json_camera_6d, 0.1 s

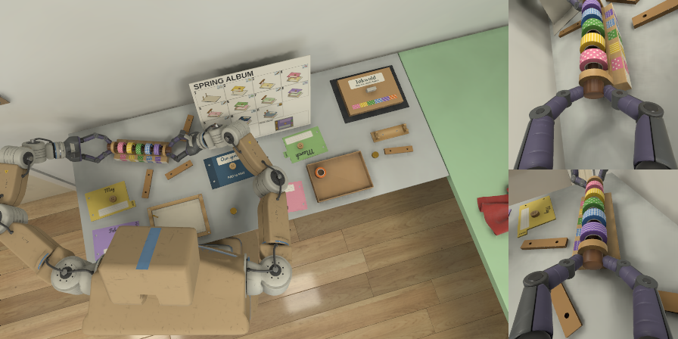R -316 -75 1261, -86 17 48, 6 -90 42, 22, tips 0 -20 146, 0 19 146. L -553 -87 1262, 80 -12 59, -6 96 27, 21, tips 0 20 145, 0 -18 146. Base. Camera 1264, 1 -24 -97
{"right": {"position": [-0.316, -0.075, 1.261], "rotation": [-0.509, -0.392, -0.766, 0.057, -0.904, 0.424], "gripper": 0.022, "thumb": [0.000, -0.020, 0.146], "index": [0.000, 0.019, 0.146]}, "left": {"position": [-0.553, -0.087, 1.262], "rotation": [0.597, 0.250, -0.762, -0.055, 0.961, 0.272], "gripper": 0.021, "thumb": [0.000, 0.020, 0.145], "index": [0.000, -0.018, 0.146]}, "base": [0.000, 0.000, 0.000]}

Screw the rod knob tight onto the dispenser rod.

{"right": {"position": [-0.316, -0.075, 1.261], "rotation": [-0.511, -0.390, -0.766, 0.058, -0.905, 0.422], "gripper": 0.008, "thumb": [0.000, -0.019, 0.145], "index": [0.000, 0.017, 0.146]}, "left": {"position": [-0.554, -0.087, 1.262], "rotation": [0.597, 0.256, -0.760, -0.055, 0.959, 0.280], "gripper": 0.007, "thumb": [0.000, 0.016, 0.144], "index": [0.000, -0.013, 0.144]}, "base": [0.000, 0.000, 0.000]}
